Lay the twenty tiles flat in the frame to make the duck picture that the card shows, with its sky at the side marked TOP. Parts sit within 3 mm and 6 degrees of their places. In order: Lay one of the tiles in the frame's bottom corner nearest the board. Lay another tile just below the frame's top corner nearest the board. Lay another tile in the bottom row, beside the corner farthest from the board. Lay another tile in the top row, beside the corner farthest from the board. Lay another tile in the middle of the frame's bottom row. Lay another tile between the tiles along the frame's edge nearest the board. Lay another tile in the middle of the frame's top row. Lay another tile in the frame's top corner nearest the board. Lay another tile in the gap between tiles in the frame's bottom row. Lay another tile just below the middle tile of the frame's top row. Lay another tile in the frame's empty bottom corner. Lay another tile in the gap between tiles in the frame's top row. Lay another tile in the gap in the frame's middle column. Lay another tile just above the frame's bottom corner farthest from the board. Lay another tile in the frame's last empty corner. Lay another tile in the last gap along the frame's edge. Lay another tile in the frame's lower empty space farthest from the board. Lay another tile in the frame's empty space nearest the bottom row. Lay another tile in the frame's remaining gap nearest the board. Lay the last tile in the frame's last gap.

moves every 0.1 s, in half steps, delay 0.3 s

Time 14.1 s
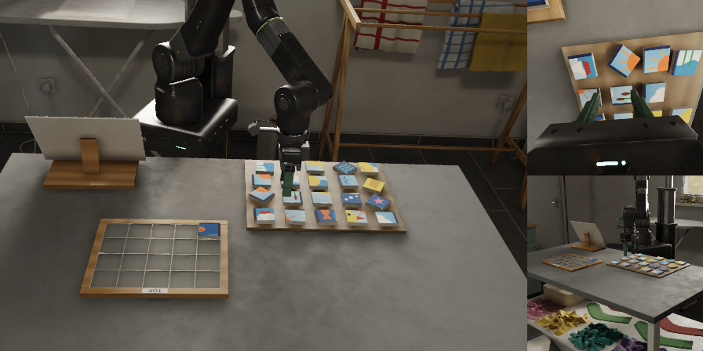C533 R528703545499600500496500600055e492587609

hold
hold
hold
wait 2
R497500500
hold
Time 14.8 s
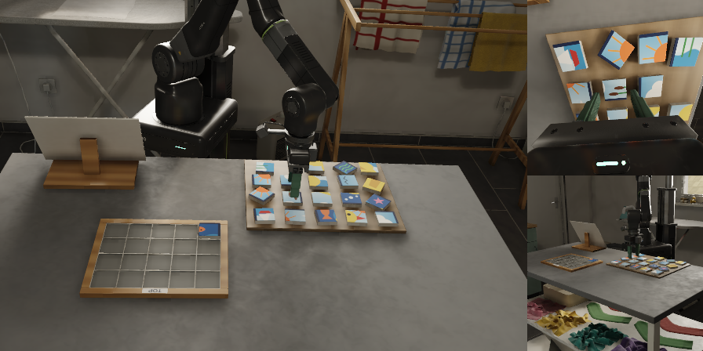C533 R531705548500600500495500600055e494588610

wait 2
R501514502
R501528502500498500500
R498530501
R498522501499500498488
R498512501
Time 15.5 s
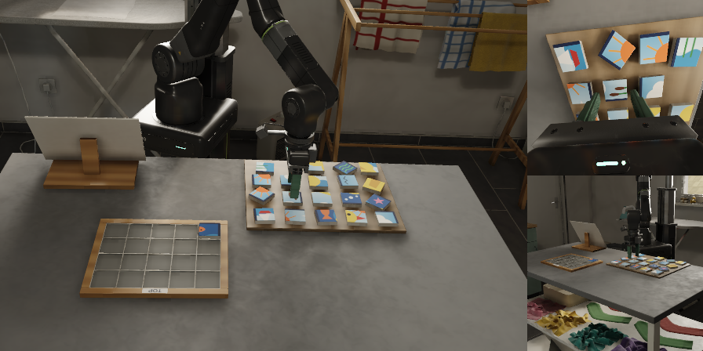C533 R531706548500600500496500600055e495589609

R498504501500500500500
hold
hold
R498500501500500500495
hold
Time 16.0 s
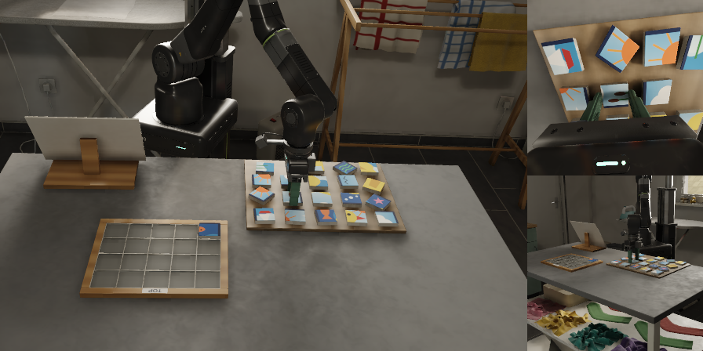C533 R531712548500600500495500600047e496591607

hold
R498480501
R497460500
R490452490
R478456474
R459462448
R442470426
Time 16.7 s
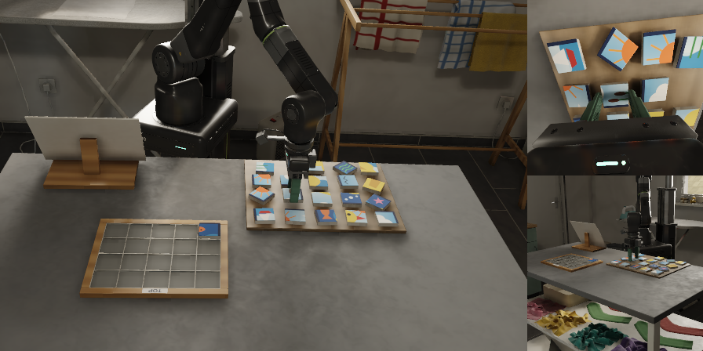C533 R531708547500600500495500600047e495589609

R431482412
R428490407
R426496405
R425498407
R425500407
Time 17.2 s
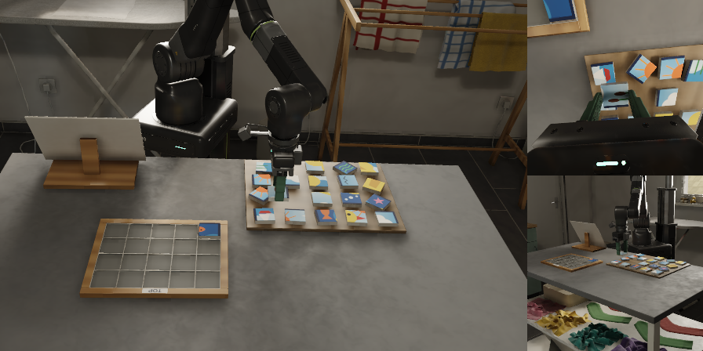C533 R519699532500600501495499600047e488589602

R426502405
R426508405497498500500
R429512408
R438516424
R452518441
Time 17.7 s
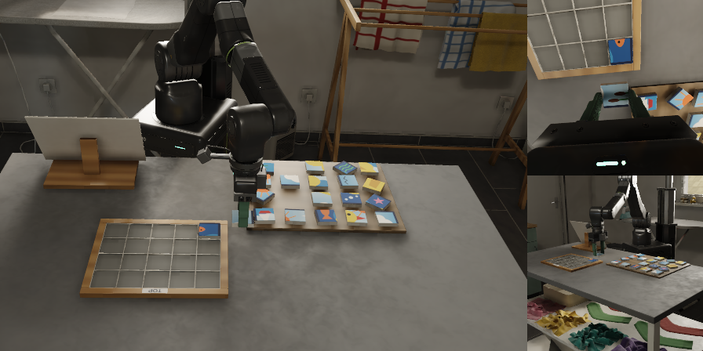C533 R499699505500600501495499600047e480599586

R470514465
R486508485
R496502498500500500500
R498498501
hold
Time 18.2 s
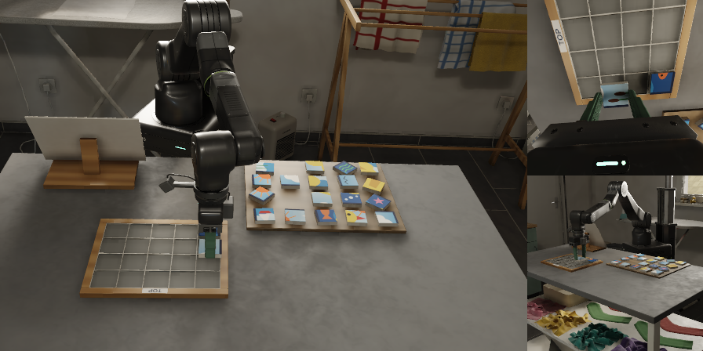C533 R485704486500600500494500600047e474613573

hold
R500498503
hold
hold
R501498504
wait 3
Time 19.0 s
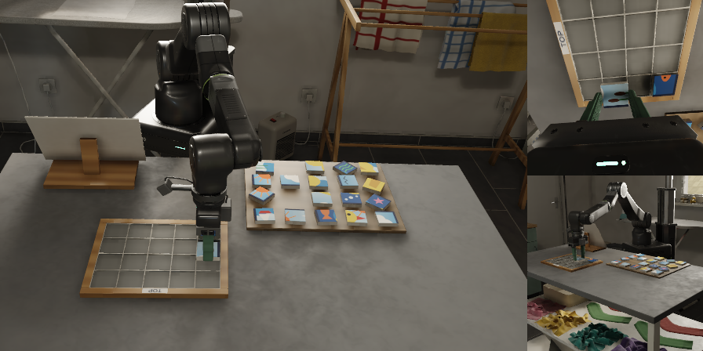C533 R484704485500600500494500600047e474614572

R498512501
R498526501
R497528502
R498520501
R500514503
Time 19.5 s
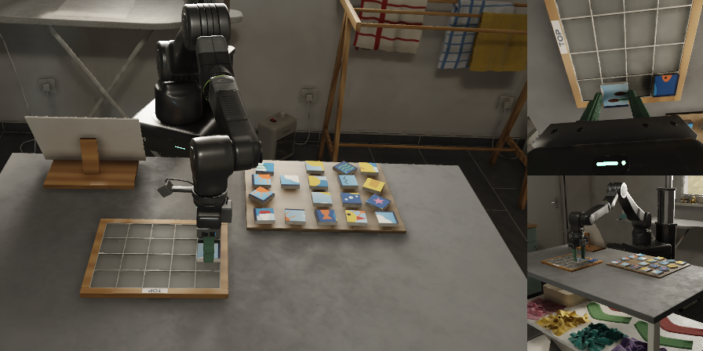C533 R484707486500600500494500600047e474614572

R500512503
hold
hold
hold
R500498503500500500510
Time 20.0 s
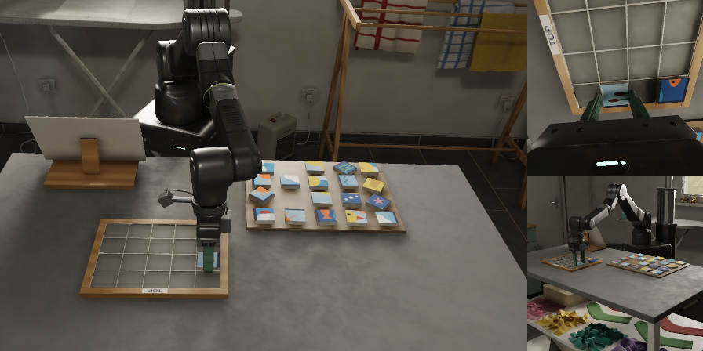C533 R484712486500600500494500600047e475616571

R500498503500500500508
hold
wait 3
R497488502
R497472502
R506460508500498500500
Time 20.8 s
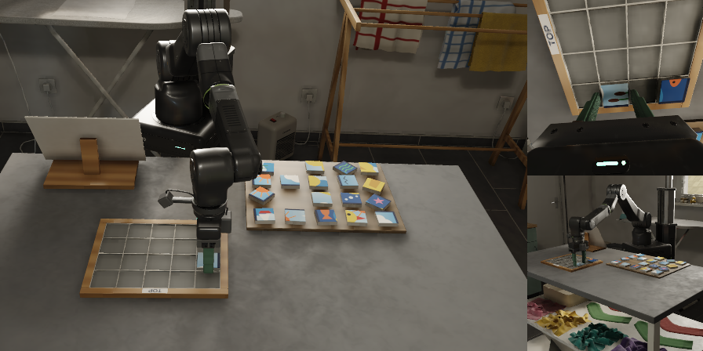C533 R484712486500600500494500600055e475617570

R519454515500496500500
R542454528498490501500
R568462546500482500500
R591472558500478500500
R598484563500476500500
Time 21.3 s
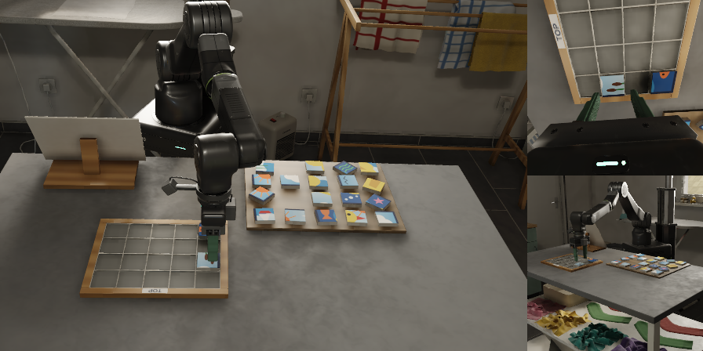C533 R487703487500600500492500600055e475613573

R602492565500474500500
R603496567500474500500
R603498567500474500500
R602498565502476499500
R602498565502476499500
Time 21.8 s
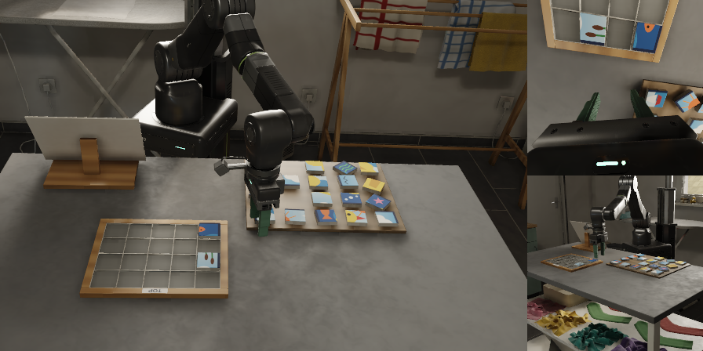C533 R513699503500600500470500595055e486605584

R603498567499474498500
R603498567499474498500
R601498568500474500500
R602500565502476499500
R602500565502476499500
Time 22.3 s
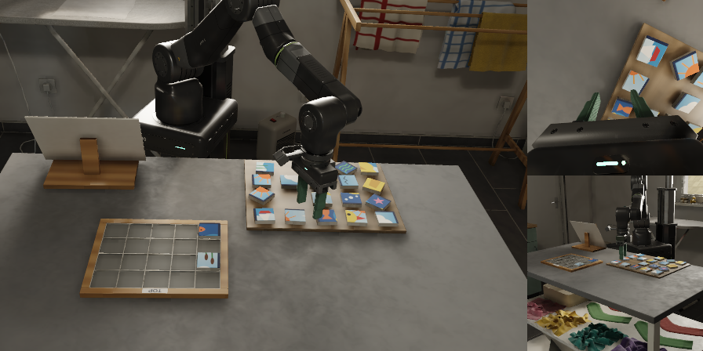C533 R541699521500600499448500585055e499603594

R602504565500474500500
R603512567500474500500
R594518562499478498500
R577520549499480498500
R551518533502486499500
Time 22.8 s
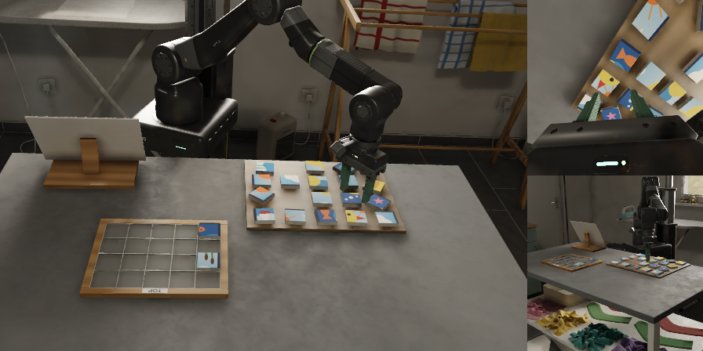C533 R567699537500600500431500572055e513606604

R528514519502494499500
R509506508
hold
R498500501
R497500500500498500500
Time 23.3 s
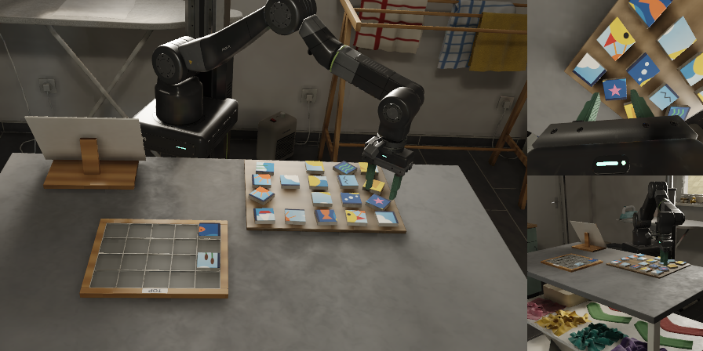C533 R585705548500600500421500561055e523613609

hold
hold
R498514501
R498530501
R498532501
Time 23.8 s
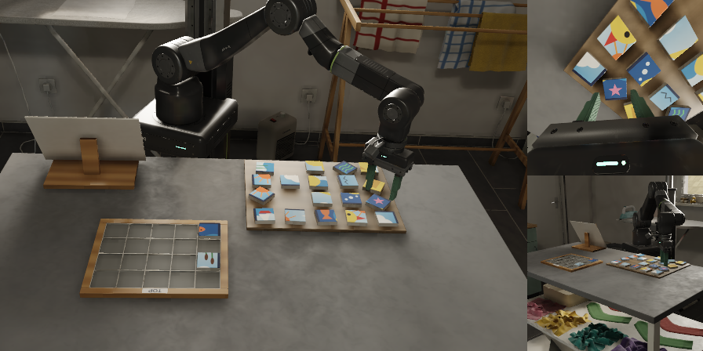C533 R585705548500600500420500560055e523614609

R498522501500500500488
R498512501
hold
hold
hold
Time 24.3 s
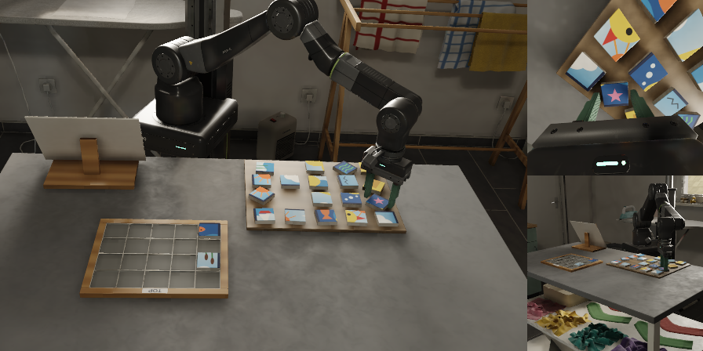C533 R585711548500600500420500560055e524616608

hold
R498498501499500498495
hold
R498498501500500500500
hold
hold
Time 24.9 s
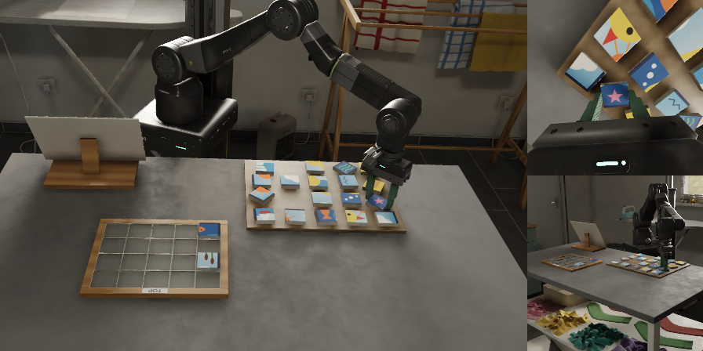C533 R586712548500600500420500560047e524616608

hold
hold
R497498500
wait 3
R498478501
R496460501
R483452498500498500500
R464456493500494500500
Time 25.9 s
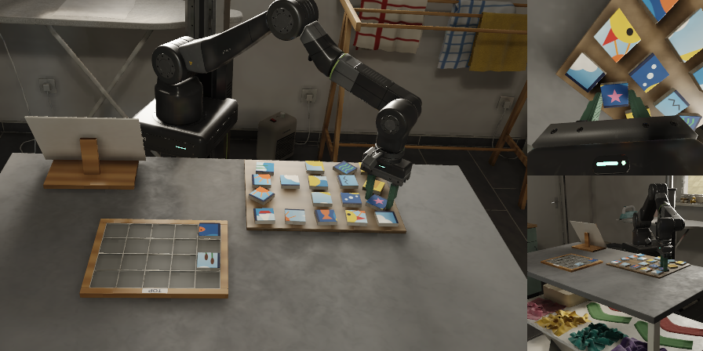C533 R585712548500600500420500560047e524616608

R434462483500490500500
R406468474500488500500
R388478470500486500500
R381490468500484500500
R379496468501482502500
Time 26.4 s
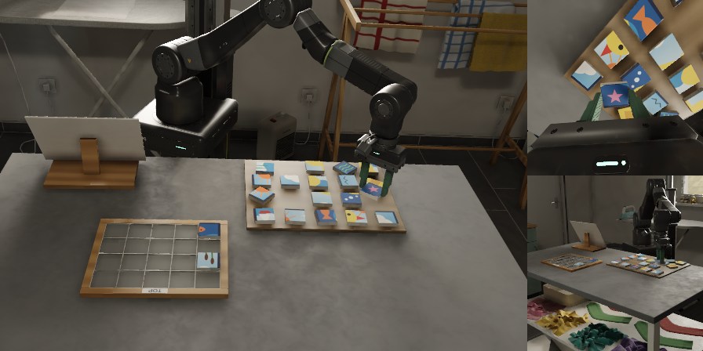C533 R580702547500600500418500557047e518608609

R380498469501482502500
R380498469498484501500
R380498469498484501500
R380498469500482500500
R381498468500482500500
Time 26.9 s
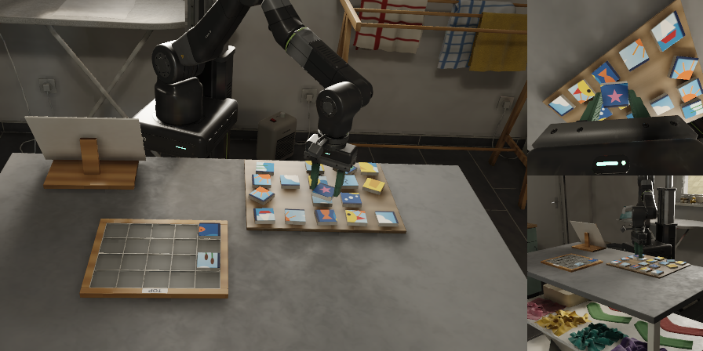C533 R546699537500600501410500543047e501595605

R381496468498484501500
R380498469500484503500
R380498469501484502500
R380498469500484500500
R380498469500482500500
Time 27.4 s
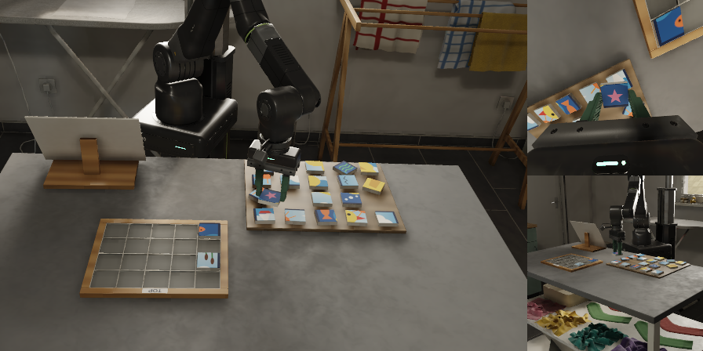C533 R514699528500600500404500528047e485589601

R381498471498482501500
R381500468498484501500
R380502469498484501500
R380508469500484500500
R384512471500484500500
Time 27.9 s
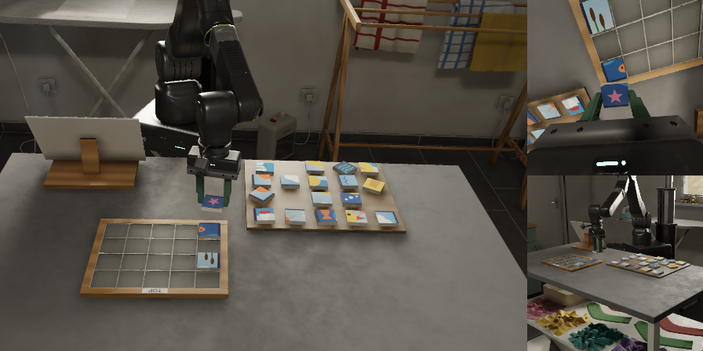C533 R481699519500600500401500512047e470588595

R400516476498486501500
R422516482498488501500
R454514490
R479508496501498502500
R493504501
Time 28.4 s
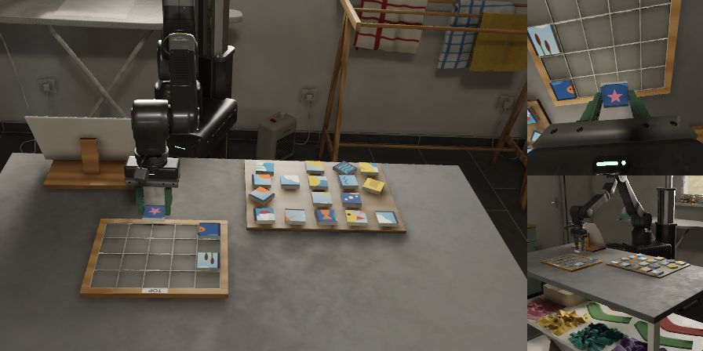C533 R450702511501600500400501497047e456591588

hold
hold
hold
hold
hold
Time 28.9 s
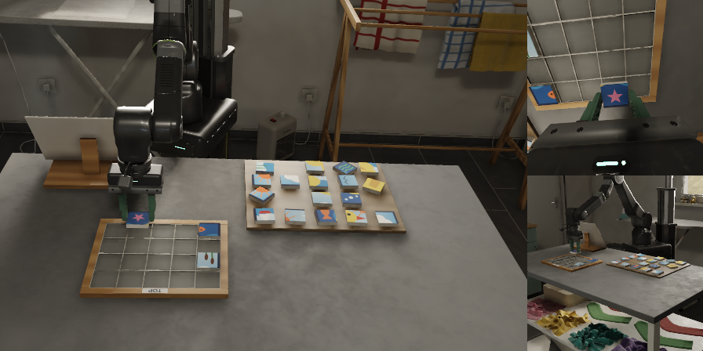C533 R444704509500600501400500494047e453593585

R501498504
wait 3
R500512503
R500526503
R500530503
R498524501
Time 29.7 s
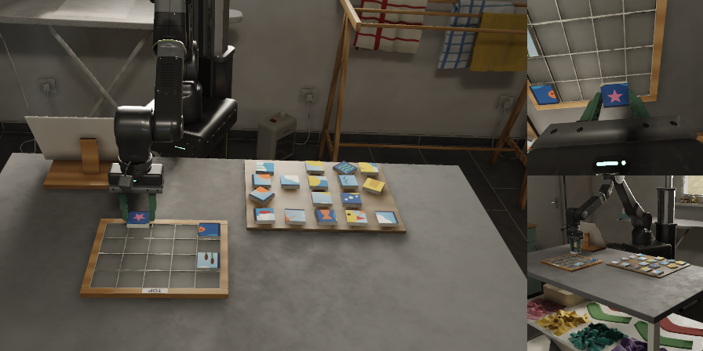C533 R444705509500600500400500494047e453593585

R498516501
R498510501
R500504503
hold
R500498503499498498500
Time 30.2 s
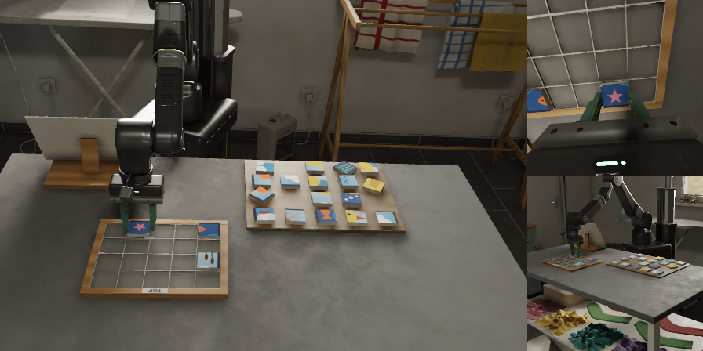C533 R444711509500600501400500494047e454596582

hold
hold
R498498501500500500510
R498498501500500500508
hold
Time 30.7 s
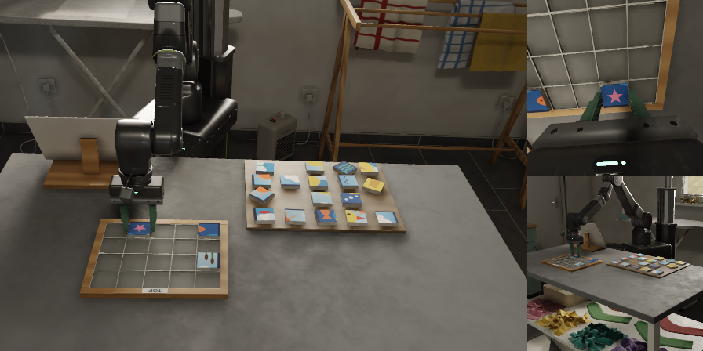C533 R444712509500600500400500493047e454596582

hold
R500496503
R500482503
R501466504
R511454511
R526454523
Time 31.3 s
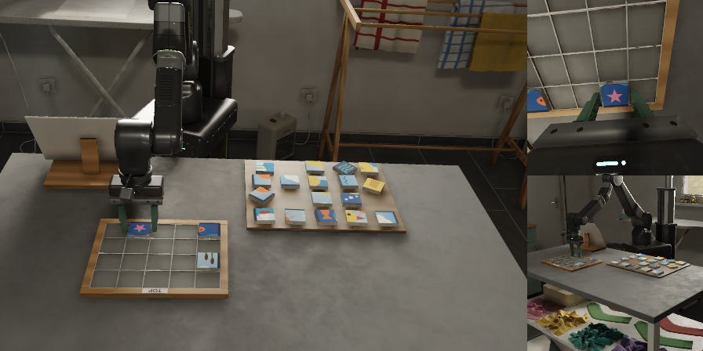C533 R444712509500600500400500493055e454596582

R549458543
R569468560
R582478570
R588490574
R590496577
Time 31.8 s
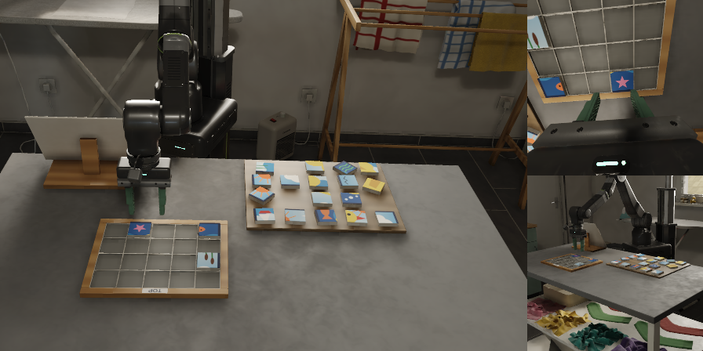C533 R450701514500600500400500493055e456589590

R590498577
R589498575
R587498576
R587500576
R590502577
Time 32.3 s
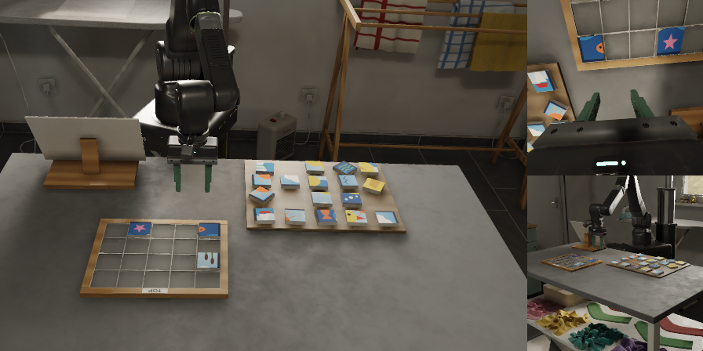C533 R474699534500600500400500493055e466580605

R589508575
R585516573
R573520565
R557520550
R533518530
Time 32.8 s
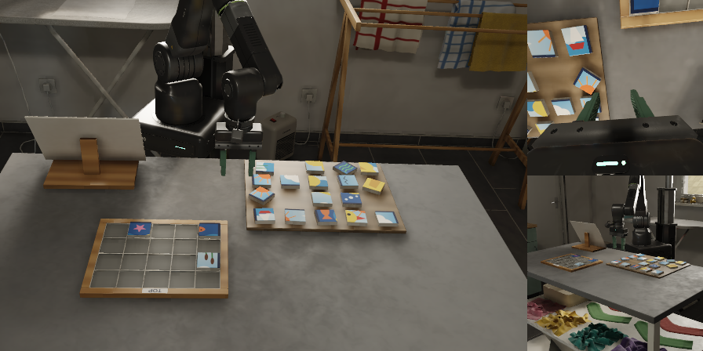C533 R498700554500600500400500493055e476577617

R515512513
hold
hold
R498498501
hold
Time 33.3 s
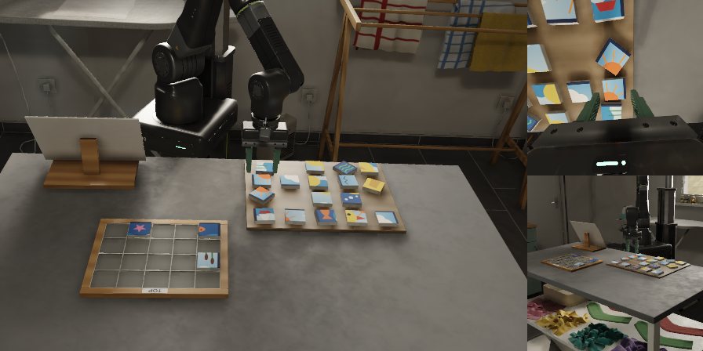C533 R512705565500600500400500493055e483577620

R498502501
R498516501
R498530501
R498532501
R498524501500500500488
R498512501
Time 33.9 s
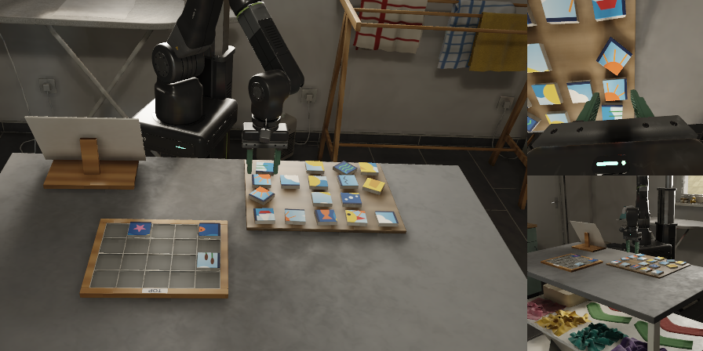C533 R512706565500600500400500493055e484578620

hold
hold
hold
hold
R498498501500500500495
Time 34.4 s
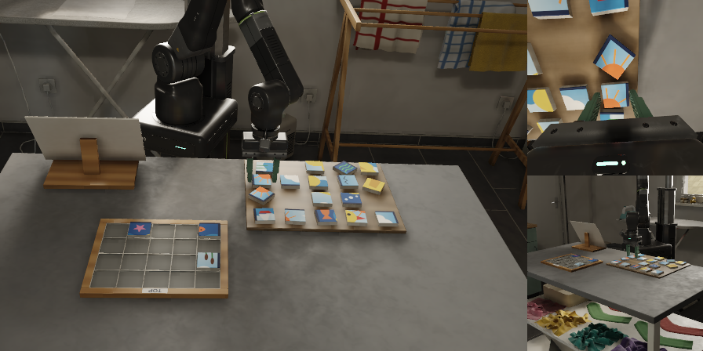C533 R512712565500600500400500493047e486580617

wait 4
R497500500
hold
hold
hold
R498480501
R497460500498498501500
R490452490498494501500
R479456473500488500500
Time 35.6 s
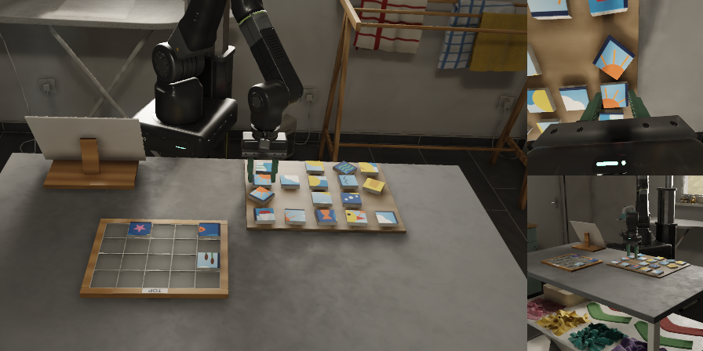C533 R512712565500600500400500493047e486581617

R461464447502476499500
R447470425500464500500
R436482411500458500500
R432490406498454501500
R429496403498454501500
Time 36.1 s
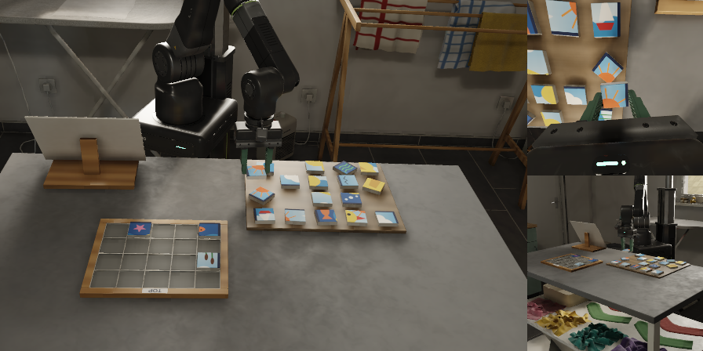C533 R506700557500600500402500479047e480577618

R432498403498454501500
R431500404500454500500
R431498404500452500500
R431498404497452500500
R433498405497454500500
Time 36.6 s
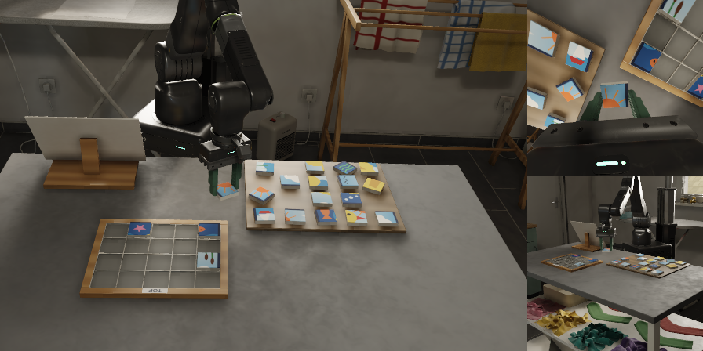C533 R490699533500600500417500444047e473583604

R433498405498454501500
R431498404498454501500
R431500404498454501500
R432502406500454500500
R432508406499454498500
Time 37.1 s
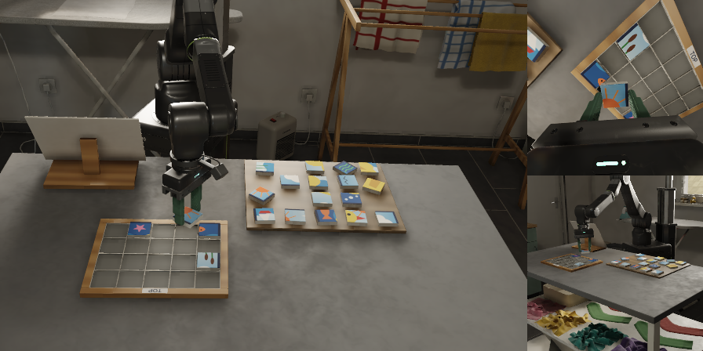C533 R469699503500600500453500412047e466594587

R433514408497454500500
R443516420497460500500
R455516439498470501500
R473512465498482501500
R488508484498492501500
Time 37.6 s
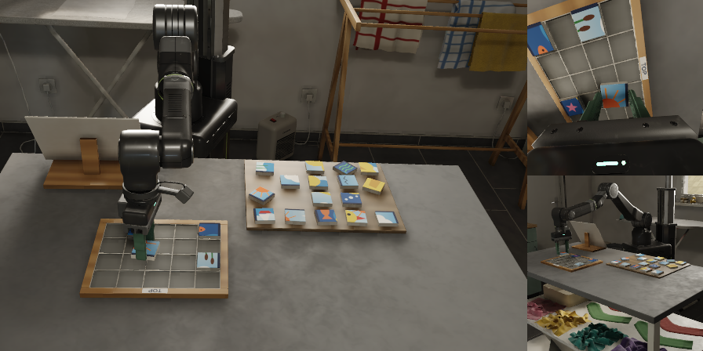C533 R451701478500600501494501400047e458614568

hold
R498500501
R500498503499500498500
hold
hold
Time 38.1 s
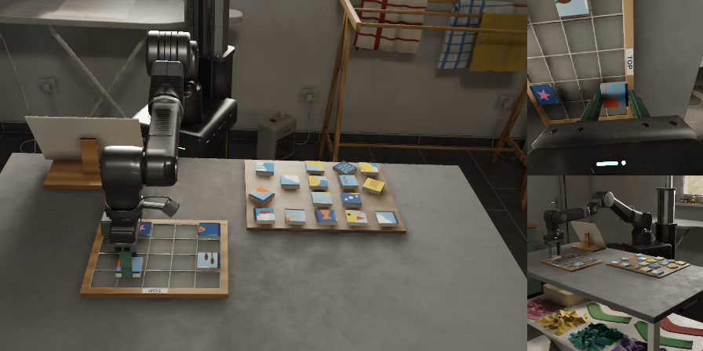C533 R446704470499600500506500400047e455627561

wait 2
R500512503
R500528503
R498532501
R498524501
R498516504
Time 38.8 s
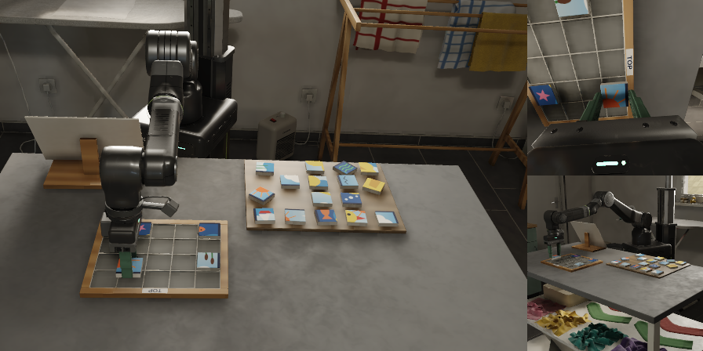C533 R446705470500600500506500400047e455627561

R498510504
hold
hold
R500500503500500500510
R500500503500500500508
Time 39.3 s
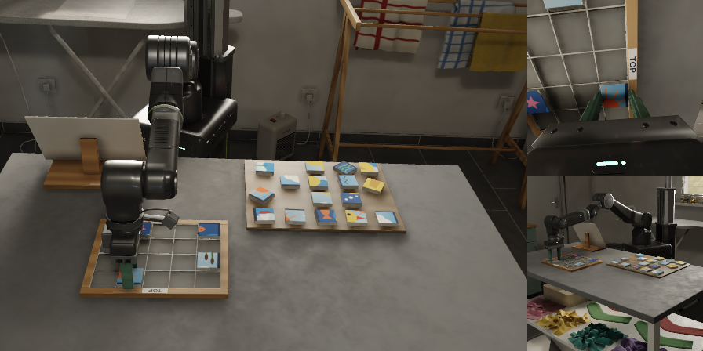C533 R446712470500600500506500400047e455629560

hold
hold
hold
hold
R498494501
R498480501
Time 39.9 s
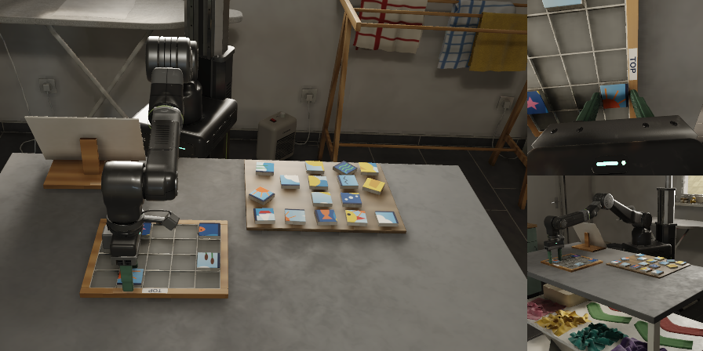C533 R446712470500600500506500400055e455630560

R500464503
R511452511
R527452522
R555458538
R579468555
